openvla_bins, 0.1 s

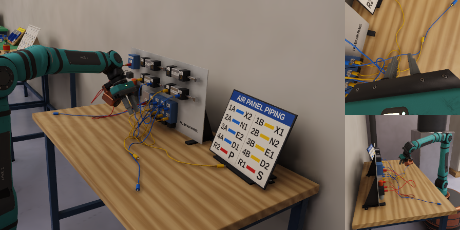R -165 -19 1451, 44 90 1, -51 26 -82, 28. Base. Camera 617, 5 -95 -32

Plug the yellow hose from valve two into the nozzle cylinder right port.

129 139 115 127 144 135 64 128 128 128
